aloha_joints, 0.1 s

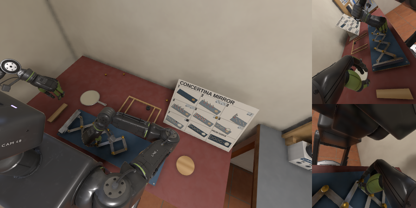R joints 60 17 -85 120 91 -72 -47, 182 51 63, -3 3 -100, -81 58 4, 4, tips 15 32 125, 16 57 126, 6 45 63, -10 42 56, -22 42 51. L joints 87 104 -89 121 121 -66 -59, 294 359 160, 1 0 -100, -35 94 -1, 22, tips 15 -29 124, 24 -65 125, 6 -66 125, -10 -40 66, -22 -39 60. Torso joints 454. Base. Camera 77 -300 838, 52 18 -84, 41 -91 6
[1.523, 1.807, -1.556, 2.120, 2.107, -1.156, -1.032, 0.22, 0.015, -0.029, 0.124, 0.024, -0.065, 0.125, 0.006, -0.066, 0.125, -0.010, -0.040, 0.066, -0.022, -0.039, 0.060, 1.051, 0.301, -1.481, 2.097, 1.589, -1.262, -0.822, 0.04, 0.015, 0.032, 0.125, 0.016, 0.057, 0.126, 0.006, 0.045, 0.063, -0.010, 0.042, 0.056, -0.022, 0.042, 0.051, 0.454, 0.000, 0.000, 0.000]

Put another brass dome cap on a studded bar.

[1.523, 1.807, -1.556, 2.120, 2.107, -1.156, -1.032, 0.22, 0.015, -0.028, 0.124, 0.024, -0.065, 0.125, 0.006, -0.066, 0.125, -0.010, -0.040, 0.066, -0.021, -0.039, 0.060, 1.048, 0.299, -1.485, 2.089, 1.586, -1.260, -0.829, 0.00, 0.016, 0.043, 0.122, 0.018, 0.046, 0.122, 0.006, 0.044, 0.063, -0.010, 0.042, 0.056, -0.021, 0.041, 0.052, 0.454, 0.000, 0.000, 0.000]
